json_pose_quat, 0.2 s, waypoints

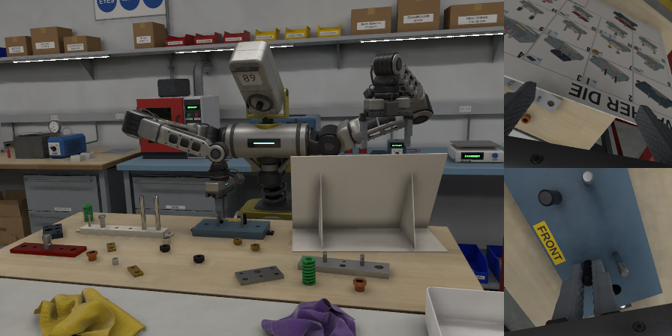R 280 -110 50, 0 0 -100, 99 -17 0, 11. L 335 396 295, 0 0 -100, -33 95 0, 110. Base. Camera 1572 344 467, -95 -25 -19, -25 97 -4
{"right": {"position": [0.280, -0.110, 0.050], "rotation": [0.001, 0.764, 0.645, 0.001], "gripper": 0.011}, "left": {"position": [0.335, 0.396, 0.295], "rotation": [0.001, -0.166, 0.986, 0.002], "gripper": 0.110}, "base": [0.000, 0.000, 0.000]}

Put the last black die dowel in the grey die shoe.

{"right": {"gripper": 0.026}, "left": {"position": [0.335, 0.396, 0.294]}}
